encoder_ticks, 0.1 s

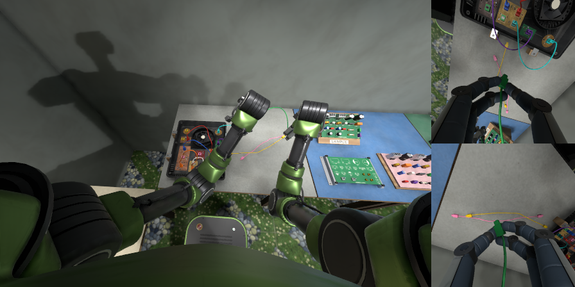R joints 11 16 121 -17 -101 -146, 541 -321 197, 8 14 -99, -64 76 6, 0, tips 0 -12 148, 12 6 140, -12 -6 138. L joints -40 30 104 -30 -104 -135, 533 -102 236, 2 -13 -99, 95 30 -2, 0, tips 0 9 146, 12 -11 145, -12 1 139. Torso joints 611. Base. Camera 103 3 802, 52 3 -85, 6 -100 0
2173,2226,3419,1856,894,385,0,0,-12,148,12,6,140,-12,-6,138,1594,2389,3236,1712,869,512,0,0,9,146,12,-11,145,-12,1,139,611,0,0,2048

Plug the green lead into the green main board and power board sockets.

2125,2109,3399,1807,1045,534,0,0,9,138,12,-15,129,-12,-9,136,1526,2451,3164,1585,951,404,0,0,-11,137,12,14,131,-12,6,136,611,0,0,2048
